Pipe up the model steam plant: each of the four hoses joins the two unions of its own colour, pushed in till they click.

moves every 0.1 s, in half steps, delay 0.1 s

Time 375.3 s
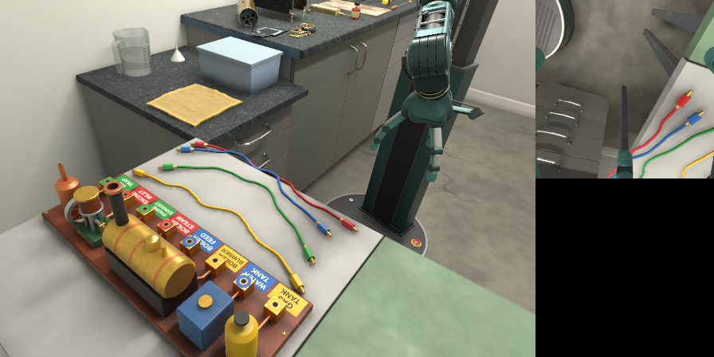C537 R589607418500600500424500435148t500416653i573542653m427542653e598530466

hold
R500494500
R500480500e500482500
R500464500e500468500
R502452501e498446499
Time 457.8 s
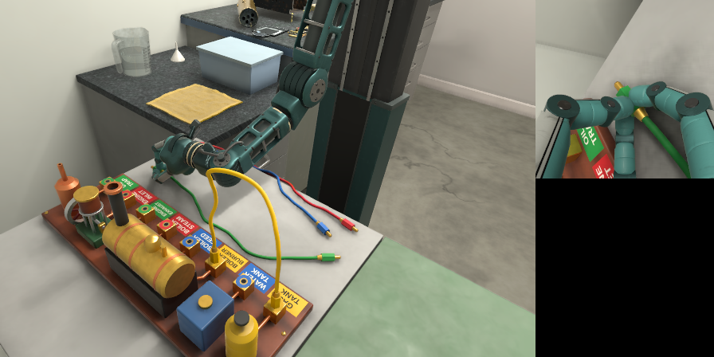C537 R438637437436564542553577465002t500500643i512507650m488507650e527581446

R500486500i467483472m532484473
Rt500505497i467483472m532484473
Ri467483472m532484473
Ri467483472m532484473
R500500500499502499500t500504497i467483471m532484472
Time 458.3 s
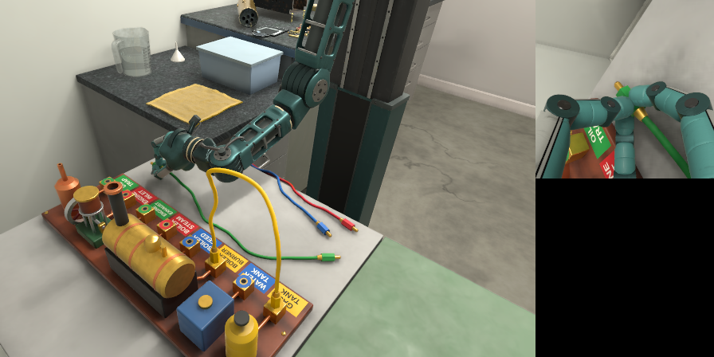C537 R438635437436564542553577465002t500500643i512507650m488507650e527581447

R500496500493506499500i467483471m533484472
R499492499487510499500i467484471m533484472
R499488499477516498500t500504498i466484471m533484472
R496484496472520498500i466484471m533485472
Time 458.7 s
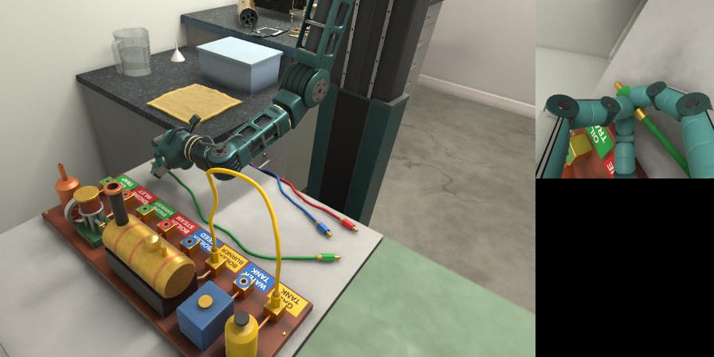C537 R438634437439567541552574457002t500500643i512507650m488507650e527581447

R493482493470522496500i466484471m533485472
R490480490472522495500i466484471m533485472
R487478490472522495500t500503498i466484471m533485472
R484480488470522496500i466484470m533485472
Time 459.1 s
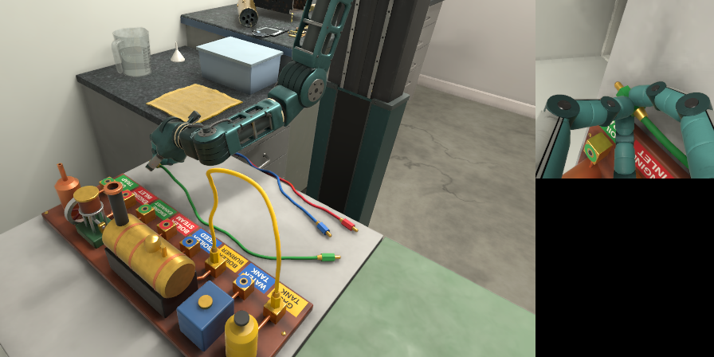C537 R436630435447577534545560434002t500500643i512507650m488507650e524580445

R481482488470522496500i466484471m533485472
R480482486472522495500i466484471m534485472
R480486486472522495500t500503499i466484470m534485472
R480490486470524496500i465484470m534485471
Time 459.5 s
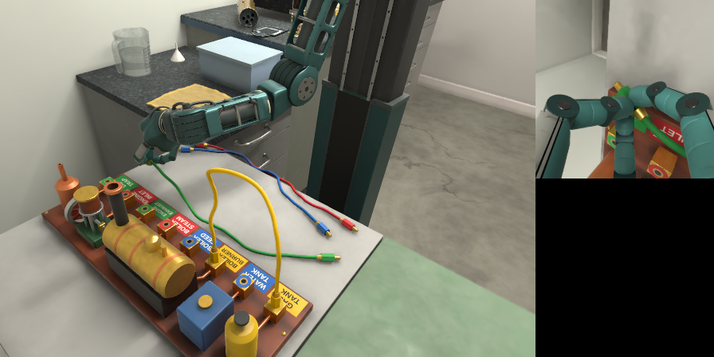C537 R433627432454585525535543417002t500500643i512507650m488507650e517578442

R480492486470522496500t500502499i465484470m534485471
R480492486470522496500i465484470m534485471
R478492485469522495500i465484469m534485471
R478490485470522493500i465484469m534485471
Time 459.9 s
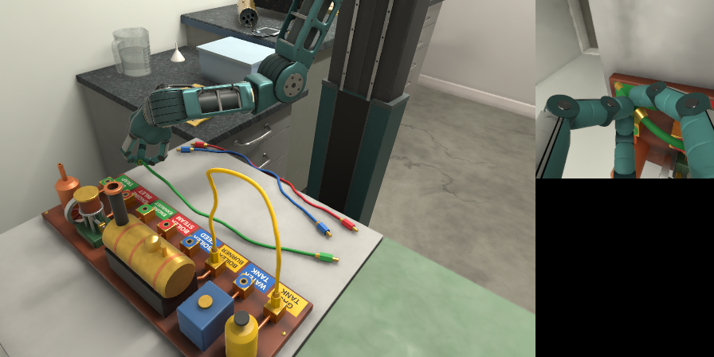C537 R429625429460591512520522405002t500500643i512507650m488507650e510575441

R480490486472522495500i465484469m534485471
R480492486472522495500t500501500i465484469m534485471
R480492486470522496500i465484469m534485471
R480492486469520495500i465484469m535485471
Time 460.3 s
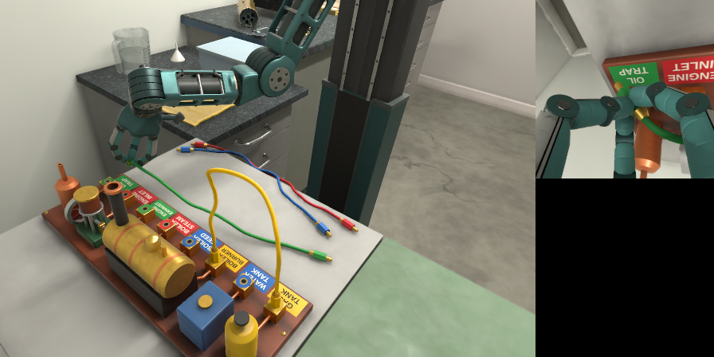C537 R424624425464593498505500400002t500500643i512507650m488507650e503571440

R481494488469520495500i465484469m535485471
R480494489470522496500i464484468m535485470
R483496489472522495500i464484468m535485470
R483496489470522493500t500501500i464484468m535485470
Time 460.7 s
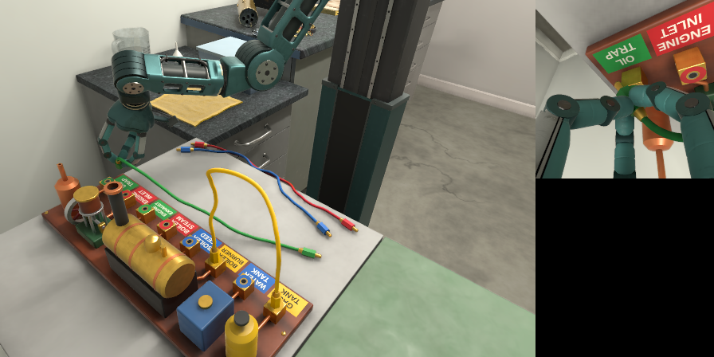C537 R420622422465592483489478403002t500500643i512507650m488507650e498569442

R484498488469522495500i464484468m535485470
R484498488470522496500i464484468m535485470
R486498492472522495500i464484468m535486470
R489500495470522493500i464484467m535486469
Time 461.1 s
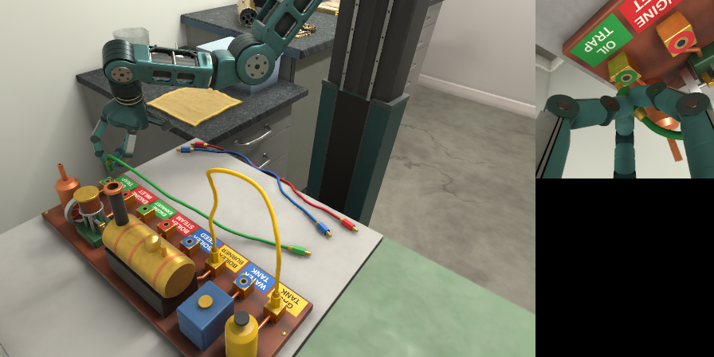C537 R417622419465588469473459413002t500500643i512507650m488507650e494567444

R491504495469520495500t500500501i464484467m535486469
R493506496470520496500i464484467m535486469
R499508499474518495500i464484467m535486469
R500508500479516496500i464484467m535486469
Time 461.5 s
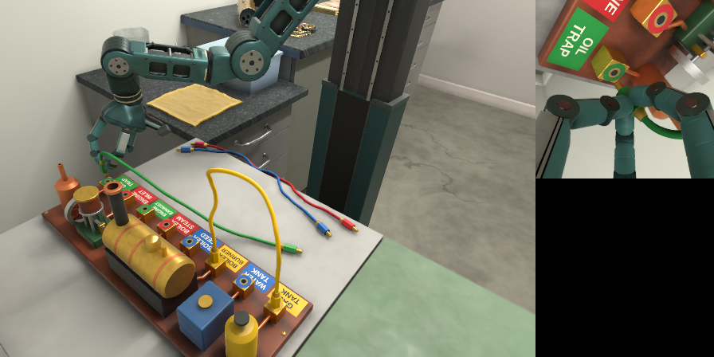C537 R415623418462582456458443429002t500500644i512507650m488507650e493567448

R500506500483512497500i464484467m535486469
R501504501489508497500i463484467m536486469
Ri463484467m536486469
Rt500500501i463484467m536486469
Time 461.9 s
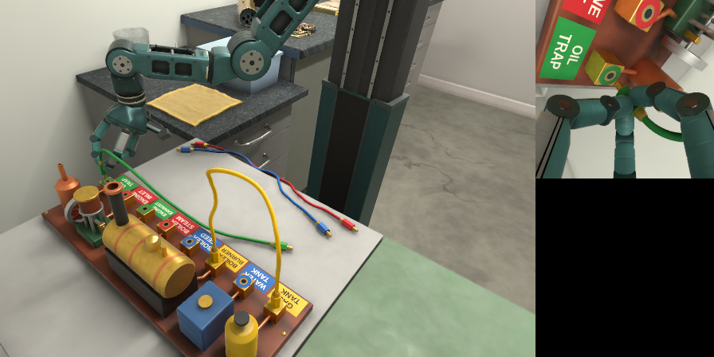C537 R415624418460577451452437439002t500500644i512507650m488507650e494568450

R500500500i463484467m536486469
Rt500499501i463484467m536486469
Ri463484466m536486469
R500500500i463484466m536486469
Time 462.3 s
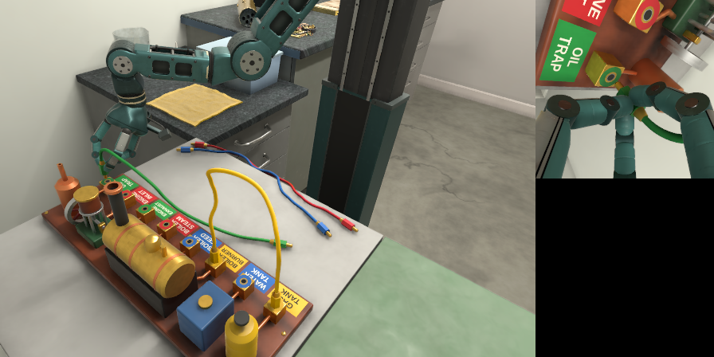C537 R415624418460577451452437439002t500499644i512507650m488507650e494568450

R500504500501502499500i463484466m536486469
R500508500503502497500i463484466m536486469
R501510501503500497500i463484466m536486469
R501508501503500497500t500499501i463484465m536486468
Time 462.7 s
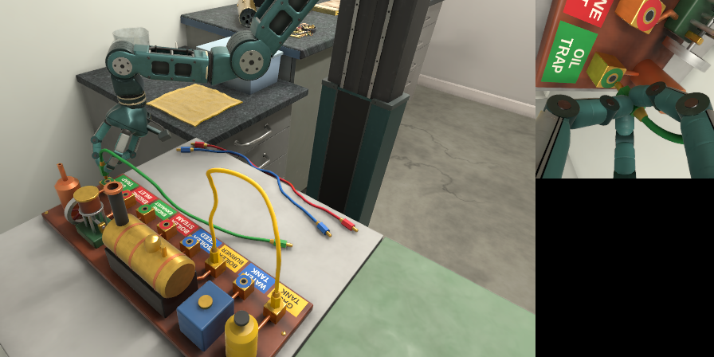C537 R415625418461578452451438439002t500499644i512507650m488507650e493567450

R500508500i463484465m536486468
R500510500i463484465m536486468
R500514500i463484465m536486468
R501514501t500498501i463484465m536486468
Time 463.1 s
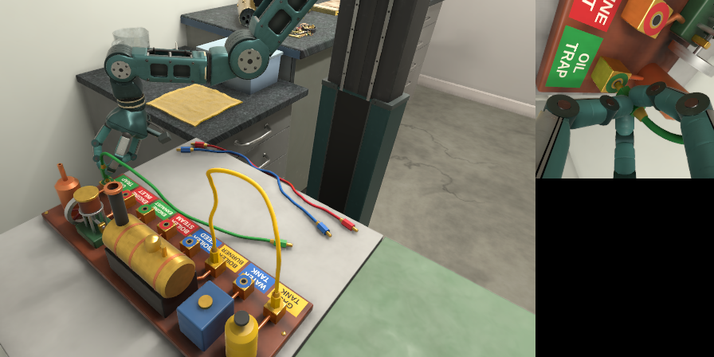C537 R415627418462579453450439438002t500499644i512507650m488507650e493567450

R503514500501500499500i462484465m536486468
Rt500498502i463485467m536486468
R501512501i464486469m535487470
Ri464486469m536487470
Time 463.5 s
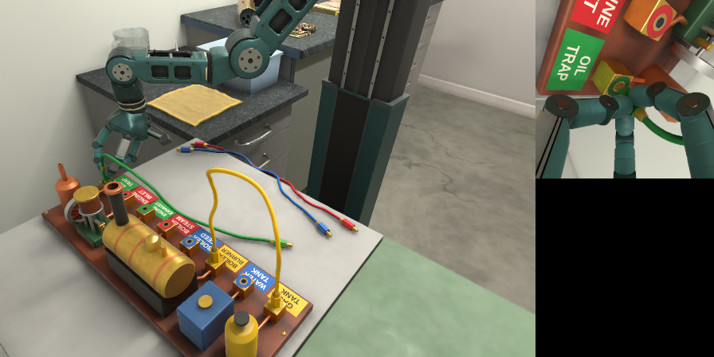C537 R415628418461579452451439438003t500499644i512507650m488507650e492567450

Ri464486468m536487469
Ri463485467m536486468
Rt500499501i470486476m530486476
R501504501i486495493m513495493
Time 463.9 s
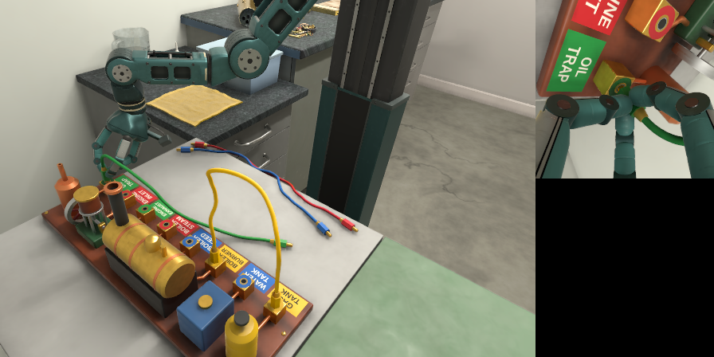C537 R415628418462579452450439438003t500499644i512507650m488507650e492567450

R500500500t500499500i500500501m500500501
R500498500500500500500i501500500m499500500
Rt500498500i501501499m499500499
Rt500497500i501501499m499501499
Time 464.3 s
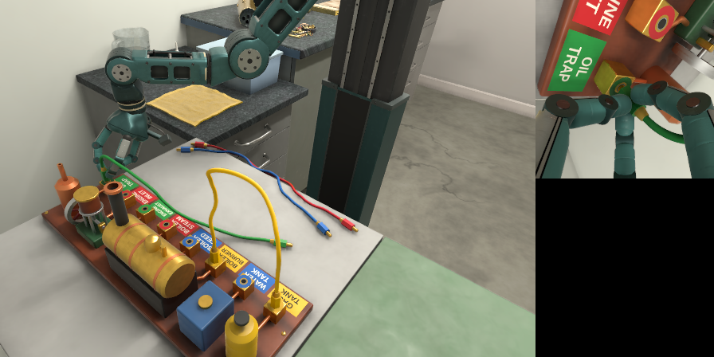C537 R415628418462579453450439438007t500498644i514508651m486508651e493567450

Rt500492502i504502500m496502500
R500494500504500496500t500487505i506504501m493504501
R499490499508500494500t500486506i507504502m493504502
R496486496513500490500t500488505i503502501m497502502
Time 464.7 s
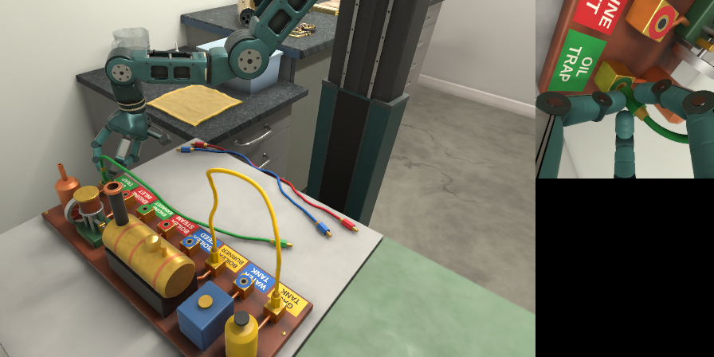C537 R415627418463581454449441437021t500487648i519511651m481511651e491565449

R493484493517500486500m500500501
R491482492515500487500t500496501
R496488493513500490500t500498501
R499494496
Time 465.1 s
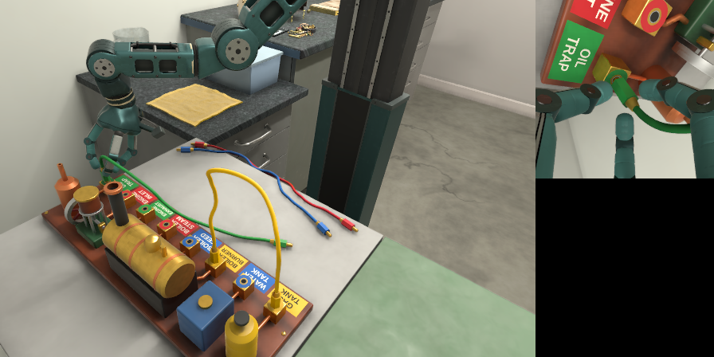C537 R414624417470588463445452432031t500477652i521512652m479512652e484558444

hold
Rt500499500
hold
hold
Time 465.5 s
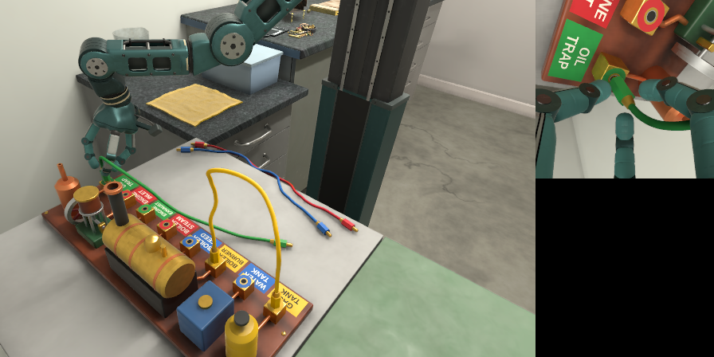C537 R414624417471589464444454431031t500476652i521512652m479512652e484558444

Rt500502500i499499500m502499500
Rt500505500i496498500m504498500
R500498500
Rt500505500i496498500m504498500
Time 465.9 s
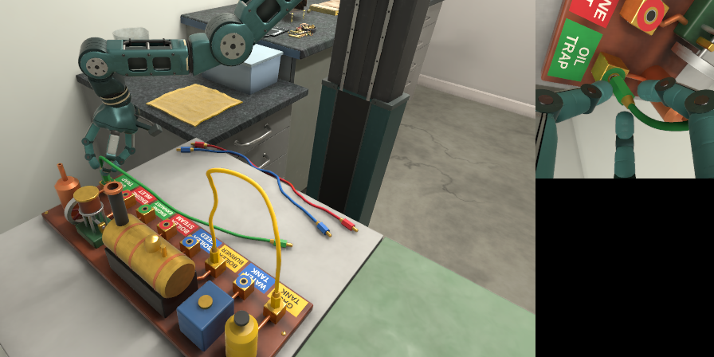C537 R414624417471589464444454431025t500480652i518510652m482510652e484558444

Rt500505500i496498500m504498500
Rt500505500i496498500m504498500
Rt500505500i496498500m504498500
Rt500505500i496498500m504498500
